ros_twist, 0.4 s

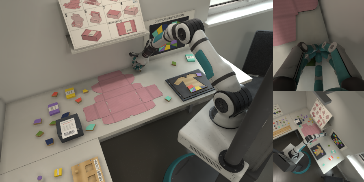R 805 -127 825, 51 18 -84, 8 -98 -17, 11, tips 0 -14 147, 13 -5 147, 8 11 146, -7 11 146, -13 -4 147. Base. Camera -94 657 1688, 55 -48 -68, -69 -72 -6

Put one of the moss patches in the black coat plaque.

twist: {linear: {x: -0.038, y: -0.014, z: -0.003}, angular: {x: 0.00, y: 0.00, z: 0.00}}
gripper: {position: 0.012}
thumb: {thumb_x: 0.000, thumb_y: 0.000, thumb_z: 0.000}
index: {index_x: 0.000, index_y: 0.000, index_z: 0.000}
middle: {middle_x: 0.000, middle_y: 0.000, middle_z: 0.000}
ring: {ring_x: -0.001, ring_y: 0.002, ring_z: 0.001}
little: {little_x: 0.000, little_y: 0.000, little_z: 0.000}
cmd_vel: {linear: {x: 0.000, y: 0.000}, angular: {z: 0.000}}
